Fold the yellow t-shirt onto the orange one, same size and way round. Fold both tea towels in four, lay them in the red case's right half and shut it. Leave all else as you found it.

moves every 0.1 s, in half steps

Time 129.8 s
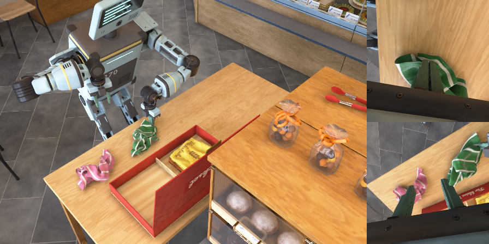C544 R393791581500600500589500546050e323741549 L446855609500600500568500427002e501795664

L500478498
L502478498
L502476498
L504474498
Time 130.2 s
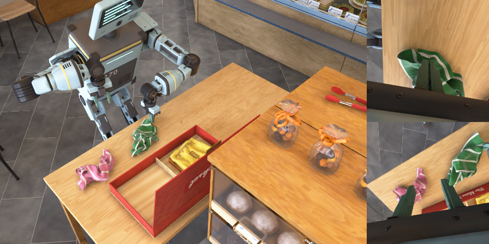C544 R393791581500600500589500546050e323741549 L446850609500600500568500427002e502793664

L506468496
L506460496
L506456494
L508452494
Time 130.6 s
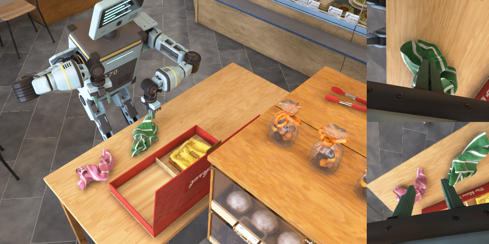C544 R393791581500600500589500546050e323741549 L448841608500600500568500427002e503788663

L510452495
L508450494
L508452494
L508452494e504466496
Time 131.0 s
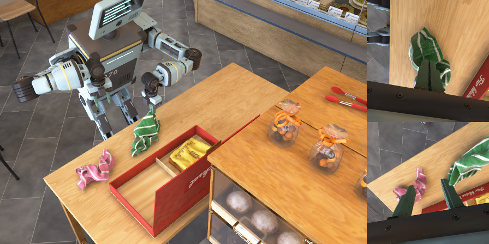C544 R393791581500600500589500546050e323741549 L450830607500600500568500427002e504783663

L508452494
L510450493
L508452494
L508452494
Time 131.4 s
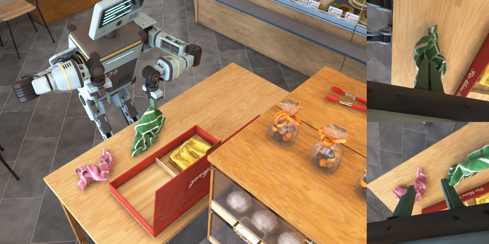C544 R393791581500600500589500546050e323741549 L451819606500600500568500427002e505776662

L508450494
L508454494
L506472496
hold
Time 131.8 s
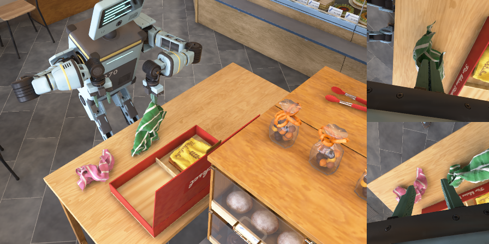C544 R393791581500600500589500546050e323741549 L453812605500600500568500427002e505772662

L500500500
hold
hold
hold
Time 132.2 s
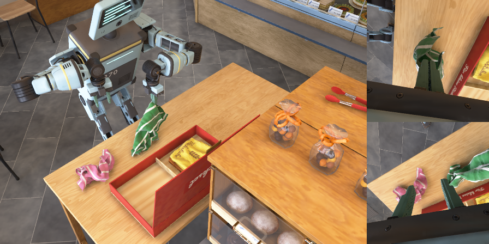C544 R393791581500600500589500546050e323741549 L453812605500600500568500427002e505772662

hold
hold
hold
hold
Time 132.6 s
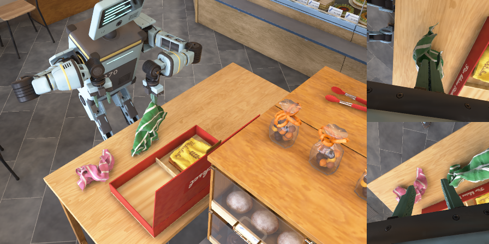C544 R393791581500600500589500546050e323741549 L453812605500600500568500427002e505772662

hold
hold
hold
hold
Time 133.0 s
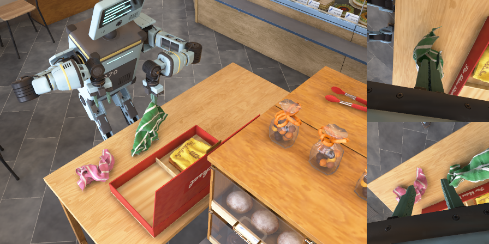C544 R393791581500600500589500546050e323741549 L453812605500600500568500427002e505772662

hold
hold
hold
hold
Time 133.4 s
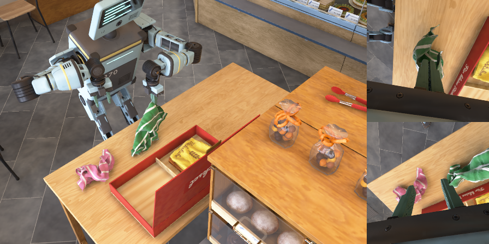C544 R393791581500600500589500546050e323741549 L453812605500600500568500427002e505772662

hold
hold
L500478498e500470500
L500456498e500446500
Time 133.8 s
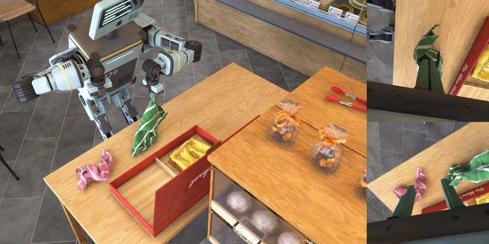C544 R393791581500600500589500546050e323741549 L453808605500600500568500427002e505769662

L500446496e496448498
L498448498e494464496
L498444496e494452500
L500448498e494446504
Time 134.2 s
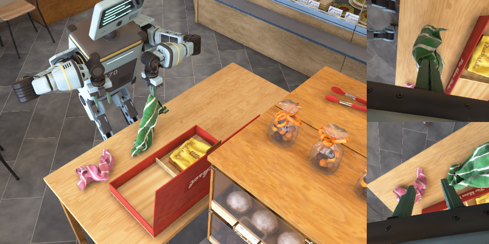C544 R393791581500600500589500546050e323742549 L453797604500600500568500427002e504759661

L500446496e492448504
L500448496
L500450498e490460501
L500446498e490448505
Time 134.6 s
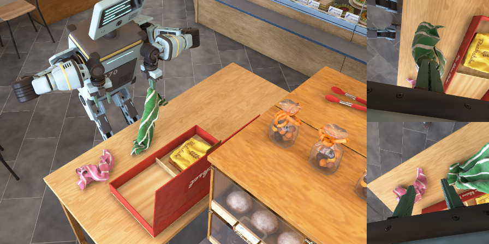C544 R393791581500600500589500546050e323741549 L453785603500600500568500427002e502749662

L498446496e486454503
L498448496e488468501
L500446496e484458503
L500450498500502498500e483452509
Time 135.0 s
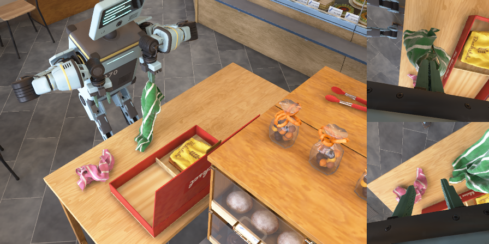C544 R393791581500600500589500546050e323742549 L452774603500600500568500427002e499740663

L500446498e482454507
L500446496e481456509
L500448496e479454511
L498448496e478462505
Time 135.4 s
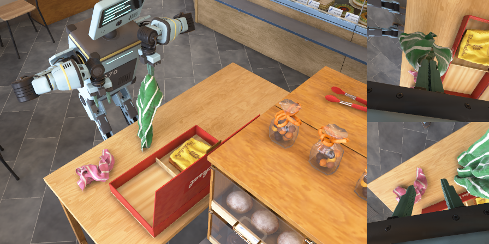C544 R393791581500600500589500546050e323741549 L452762602501600500568500427002e495729665

L498446496e480472501
L500448496e480476499
L500448498
L500452498
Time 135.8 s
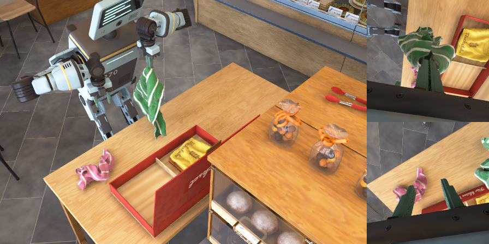C544 R393791581500600500589500546050e323741549 L452751601500600500568500427002e490724664

L500468498
hold
hold
hold
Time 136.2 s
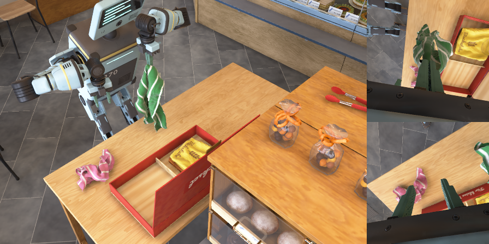C544 R393791581500600500589500546050e323741549 L452748601501600500568500427002e488722664

hold
hold
hold
hold
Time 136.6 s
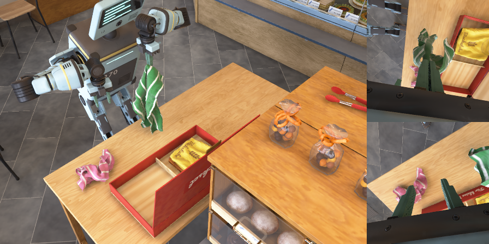C544 R393791581500600500589500546050e323741549 L452748601501600500568500427002e488722664

hold
hold
hold
hold
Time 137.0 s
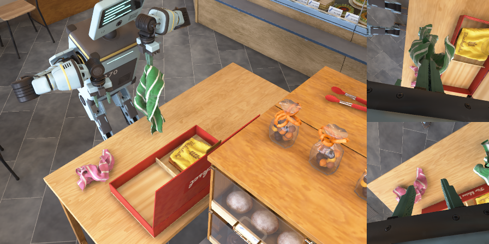C544 R393791581500600500589500546050e323741549 L452748601501600500568500427002e488722664

hold
hold
hold
hold
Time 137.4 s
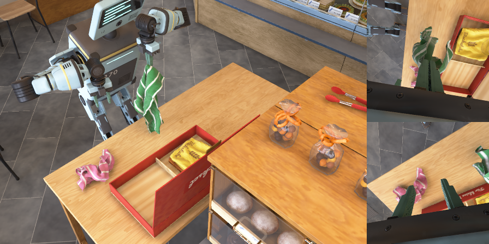C544 R393791581500600500589500546050e323741549 L452748601501600500568500427002e488722664

hold
hold
hold
hold
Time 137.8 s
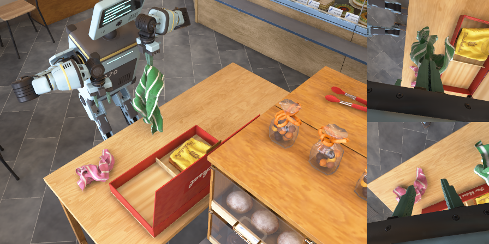C544 R393791581500600500589500546050e323741549 L452748601501600500568500427002e488722664

hold
hold
hold
hold
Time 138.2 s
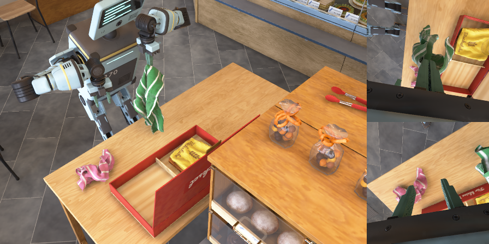C544 R393791581500600500589500546050e323741549 L452748601501600500568500427002e488722664

hold
hold
hold
hold
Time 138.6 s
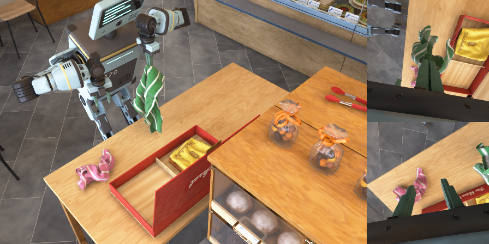C544 R393791581500600500589500546050e323741549 L452748601501600500568500427002e488722664

hold
hold
hold
hold
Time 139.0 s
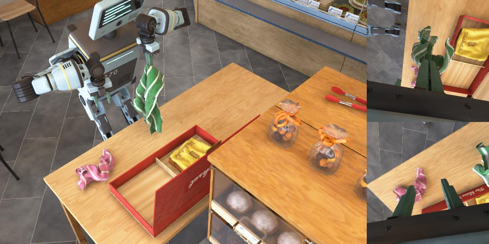C544 R393791581500600500589500546050e323741549 L452748601501600500568500427002e488722664

hold
hold
hold
hold
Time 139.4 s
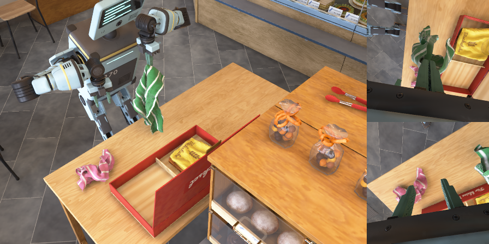C544 R393791581500600500589500546050e323741549 L452748601501600500568500427002e488722664

hold
hold
hold
hold
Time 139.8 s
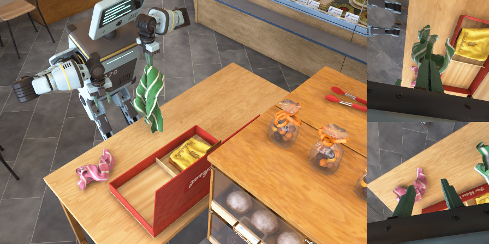C544 R393791581500600500589500546050e323741549 L452748601501600500568500427002e488722664

hold
hold
hold
R506500500506506500500 L504500502500512500500e502494508
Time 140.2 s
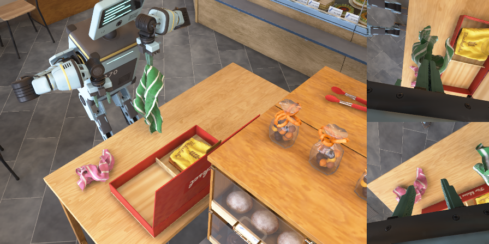C544 R393791581500600501589500546050e323741549 L452748601501600500567500426002e488722664

R510500503512514499503 L508498506500526500500e501486516
R512498503514516497500 L510498507498530500500e505492514
R512498503514516497500 L510498507498530500500e510504507
R514498503514518497500 L510500507500530500500e510506505
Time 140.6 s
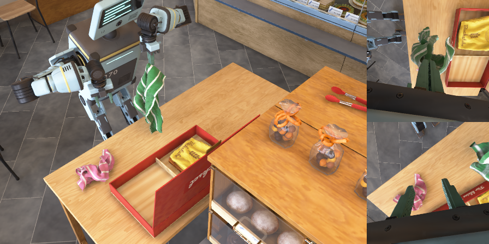C544 R396790581503599511594494535053e322743549 L454748603500600499549499413002e490721667

R514500503514518499500 L512500507500530500500
R514500503514516497500 L512500509500530500500e507498510
R512500503514516497500 L510500509500530500500e503490514
R512498503514518497500 L508498508500528500500e503494510
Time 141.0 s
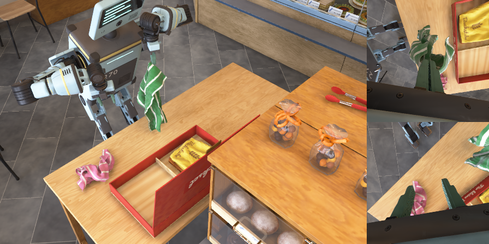C544 R399790582506598520597489523053e322744549 L456748604500600499531499405002e491721669

R512498501512518499503 L510498507500528500500e508504504
R514498501514516499500 L512500507500530500500e510508503
R514498503514516497500 L512500507500530500500e508506504
R514500503514516497500 L510500507500530500500e505498510
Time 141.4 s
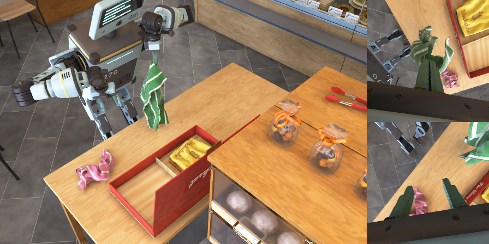C544 R402790582511595530599486508056e321746548 L459748606500600500507500400002e493722670

R514498503514516497500 L508498508500530500500e503492514
R514498501514516497500 L508498508500530500500e503494512
R512498501514518497500 L512500507500528500500
R512498501514518497503 L512498507500528500500
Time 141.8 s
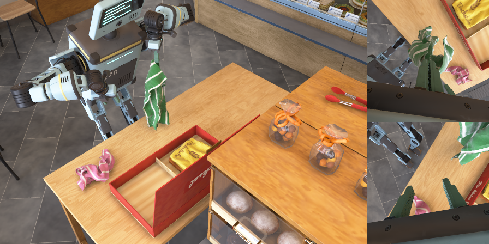C544 R405789583518591538598484493057e320748548 L461748608500600500485500401002e494721672

R514498501512516497500 L510498507500530500500
R514498503512516499500 L510500507500530500500e505498510
R514496503514518499500 L510500509500530500500e503490516
R514498501514518497500 L510498509500530500500e503494514
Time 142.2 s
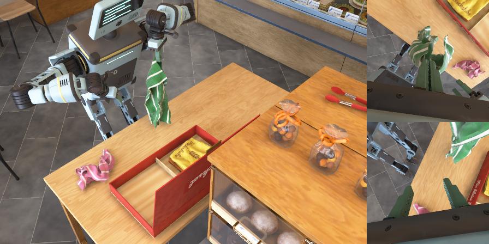C544 R408789583524586545596484479059e319749548 L463748609500600500463500407002e495721674

R514498501514516497500 L510500507500530500500
R514498501514516497500 L510500507498530500500
R514496501514516497503 L510498507498528500500
R514498501514518497500 L510500509500528500500e505498510
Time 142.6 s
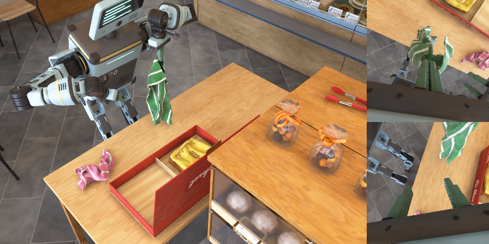C544 R411788583532581550593485466062e317752548 L465748611500600499443499418002e497723675

R516496501514516497500 L510500509500530500500e499486514
R514496501514516497500 L510498509500530500500e501492512
R514498499514516499500 L510500507500530500500
R514498499514518499500 L510498507500530500500
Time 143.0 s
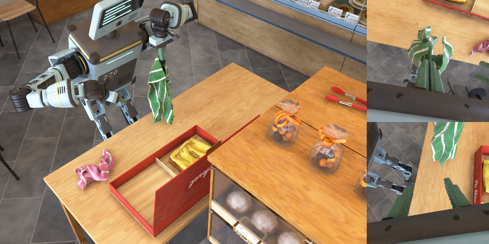C544 R414787583539574554588488453062e316753548 L467747612500600500426499433002e498722678

R514498499514518497503 L512498507500530500500
R514498501514516497500 L510500507500530500500e503496510
R514496501514516497500 L510500507500528500500e499488516
R514496499512518497500 L510498509500528498500e501494512
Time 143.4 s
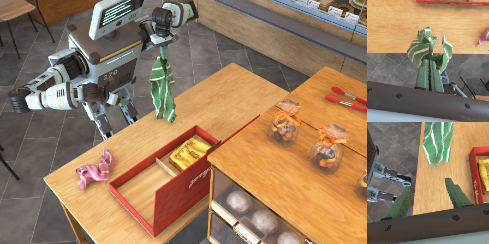C544 R417787583548568556580492441065e314755549 L469747614500600500413500450002e499722680

R514498499514516497500 L510500509500530500500e508506506
R514496499514516497500 L510498507500530500500e508506504
R514498499514518499500 L512500507500530500500
R514498501514516499500 L510500507500530500500
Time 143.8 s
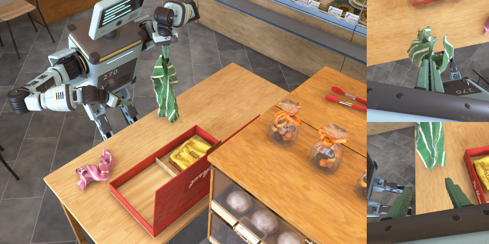C544 R420786583555562556573497432065e312757549 L471747615500600500405500469002e500723681

R514498499512514497500 L508500506500526500500
R508498498508510498500 L506498504500516500500
L502500502500506500500
hold
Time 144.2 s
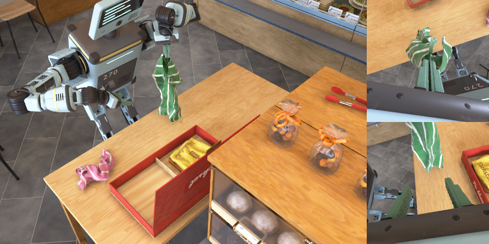C544 R421786583560558556568501427065e312758549 L472747616500600500402500481002e502725681

hold
hold
hold
hold
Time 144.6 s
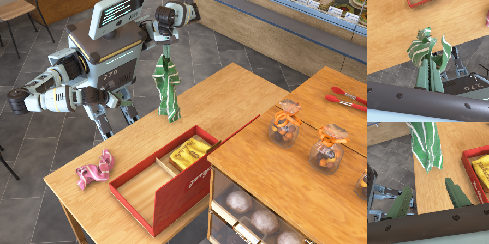C544 R421786583560558556568500427065e312758549 L472747616500600500402500481002e502725681

hold
hold
hold
hold
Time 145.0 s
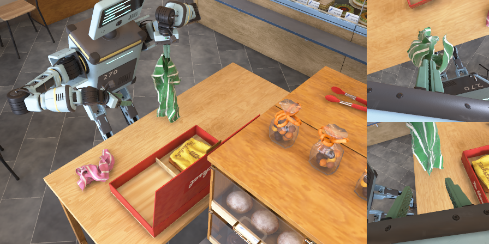C544 R421786583560558556568500427065e312758549 L472747616500600500402500481002e502725681

hold
hold
hold
hold
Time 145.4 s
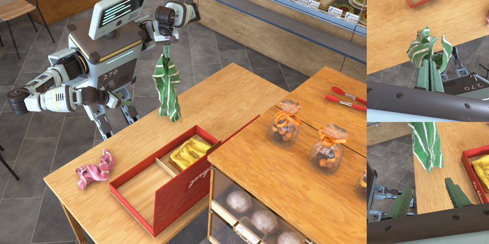C544 R421786583560558556568500427065e312758549 L472747616500600500402500481002e502725681

hold
hold
hold
hold
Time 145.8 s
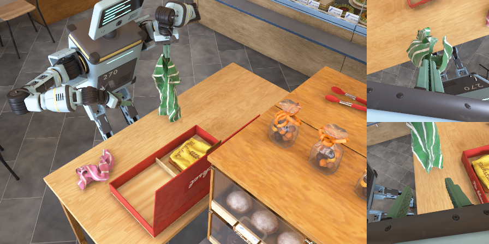C544 R421786583560558556568500427065e312758549 L472747616500600500402500481002e502725681

hold
hold
hold
hold
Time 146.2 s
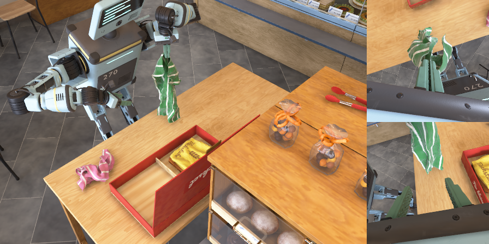C544 R421786583560558556568500427065e312758549 L472747616500600500402500481002e502725681

hold
hold
hold
hold
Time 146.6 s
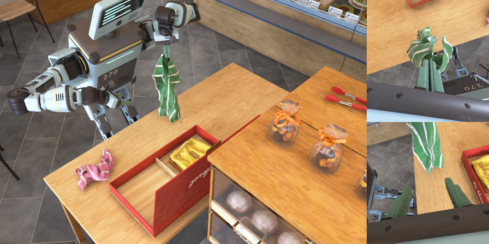C544 R421786583560558556568500427065e312758549 L472747616500600500402500481002e502725681

hold
hold
hold
R518492501502500496500
R534486504506500492500
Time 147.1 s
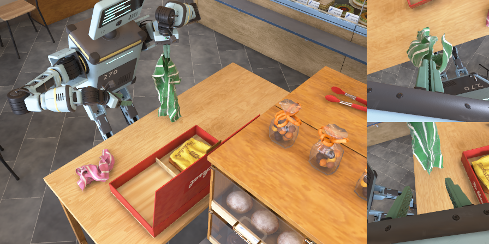C544 R423785583560557556568500427065e313757549 L472747616500600500402500481002e502725681

R540484504509500490500
R540484504507500490497
R540482504507502490500e529494490
R538482506509502490500e529492492
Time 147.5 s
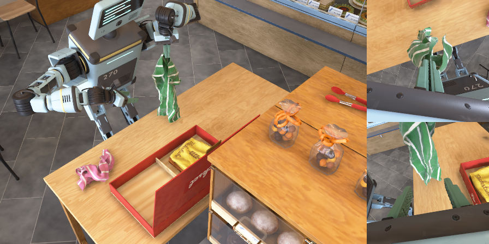C544 R431781584564549559568500427062e319757546 L472747616500600500402500481002e502725681

R538482504509500490500
R536482504507500490500
R524490501
hold
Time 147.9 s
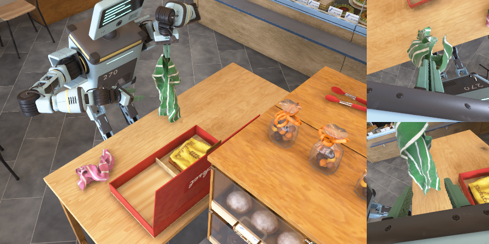C544 R439778585567542561568499427062e325756545 L472747616500600500402500481002e502725681

hold
hold
hold
hold
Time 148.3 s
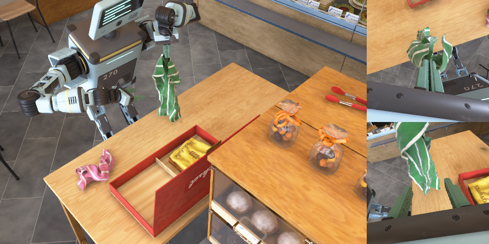C544 R438778585567542561568499426062e325756545 L472747616500600500402500481002e502725681

hold
hold
hold
hold
R504492496500494500500 L496500496500506500500
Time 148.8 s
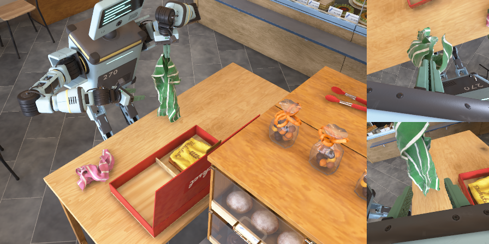C544 R438778585567542561568499426062e325757545 L472747616500600500402500481002e502725681

R506482494500486500497 L492500492500512500500
R508480492500484500500 L490500491500512500500
R508480492502484500500 L490500491500512500500
R508478492502484500500 L490498491500512500500
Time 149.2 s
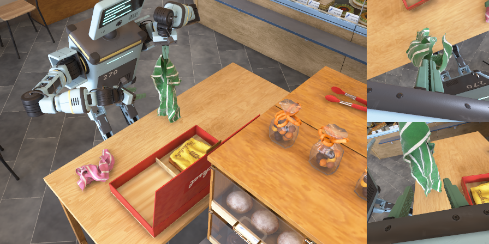C544 R440774583560542568575500434059e330756544 L471747615500600500401500490002e501725679

R508478492500484500500 L490498491500512500500
R508480492500486500500 L490500491500514500500e492494494
R506480492500486500500 L490500491500512500500
R506480492500484500500 L490500491498512500500
